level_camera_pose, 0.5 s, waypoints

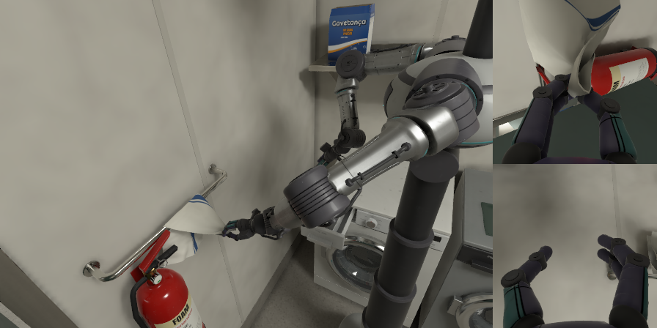R 188 547 782, -51 77 38, -47 12 -87, 43, tips 0 -27 96, 8 26 97, -8 27 97. L -129 554 507, -83 47 29, 41 88 -25, 0, tips 0 1 96, 8 -1 97, -8 1 96. Camera 1803, -7 54 84, 99 13 0
R547637446449577538453512413043t500500500i500500500m500500500 L468638377417547529541588475000t500500500i500500500m500500500

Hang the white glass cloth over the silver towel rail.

Rt500499500 L465652379417548529545588482000t500469469i500528477m500525479
